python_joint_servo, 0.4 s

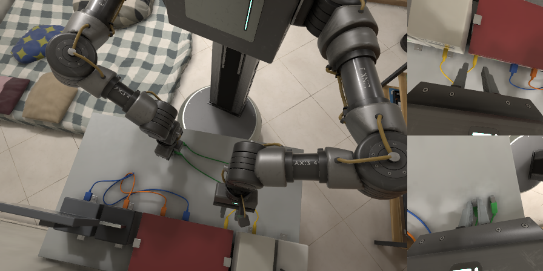R joints 88 -1 -118 94 -62 -4 93, 446 -20 17, 0 -1 -100, -100 -4 0, 12. L joints 97 31 -114 110 -70 -27 3, 566 254 118, 41 11 -91, 28 -96 0, 31. Torso joints 757. Base. Camera 632 200 885, -31 -16 -94, -45 89 0
right.servo_j([1.532, -0.022, -2.061, 1.643, -1.090, -0.068, 1.616])
right.gripper.move(0.012)
left.servo_j([1.686, 0.549, -1.989, 1.919, -1.222, -0.463, 0.058])
left.gripper.move(0.031)
torso.move(0.757)
base.move(0.000, 0.000, 0.000)

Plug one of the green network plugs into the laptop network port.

right.servo_j([1.670, -0.007, -2.026, 1.833, -1.112, -0.149, 1.624])
right.gripper.move(0.000)
left.servo_j([1.677, 0.555, -1.968, 2.038, -1.177, -0.557, 0.072])
torso.move(0.756)
